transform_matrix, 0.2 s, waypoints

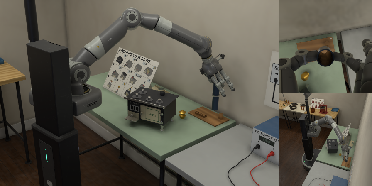R 705 -443 224, 39 -18 -90, -39 -92 1, 28, tips 0 -27 157, 30 98 175, 0 24 159, -30 94 176. Base. Camera -1056 -1434 1057, 68 61 -41, 67 -74 0
matrix: 0.832 -0.390 0.395 0.705 -0.347 -0.921 -0.178 -0.443 0.433 0.011 -0.901 0.224; gripper: 0.028; thumb: 0.000 -0.027 0.157; index: 0.030 0.098 0.175; middle: 0.000 0.024 0.159; ring: -0.030 0.094 0.176
base: 0.000 0.000 0.000

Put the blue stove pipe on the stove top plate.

matrix: 0.834 -0.398 0.382 0.641 -0.353 -0.917 -0.184 -0.379 0.423 0.019 -0.906 0.285; gripper: 0.014; thumb: 0.000 -0.010 0.149; index: 0.030 0.097 0.176; middle: 0.000 -0.002 0.145; ring: -0.030 0.095 0.176
